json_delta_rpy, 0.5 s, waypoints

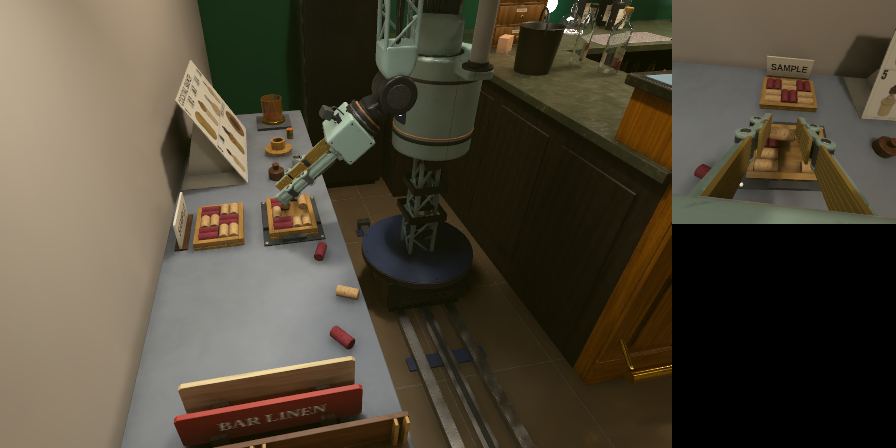R 587 488 108, 74 -5 -67, -9 -100 -2, 45. Base. Camera 640 1371 625, -16 -80 -58, -98 20 -1

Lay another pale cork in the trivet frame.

{"arm": {"position": {"x": -24.6, "y": -64.0, "z": -33.2}, "rotation": {"roll": -1.1, "pitch": -0.9, "yaw": 3.8}, "grip": 0.22}, "base": {"forward": -0.1, "left": 0.3, "turn_left": 0.0}}
